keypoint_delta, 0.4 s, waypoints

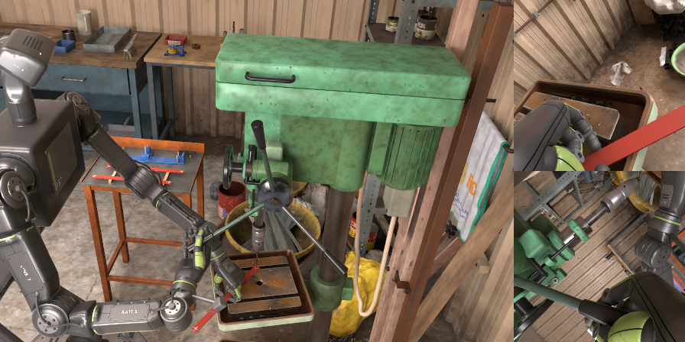R -113 814 969, -2 -77 63, 27 61 75, 0, tips 17 55 119, 25 58 125, 5 39 120, -12 44 119, -27 50 109. L -45 1168 1061, -6 99 -8, -86 -1 52, 8, tips 17 -31 107, 18 -62 108, 7 -45 63, -10 -43 56, -22 -42 51. Base. Camera 1864, 2 54 84, 100 -4 0

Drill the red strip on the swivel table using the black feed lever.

R503507494503500501503500501t503522486i495480491m500500500l499501500 L501502499507499498494499506t500496498i501506497m500501500r500500500l501501501 B500500500
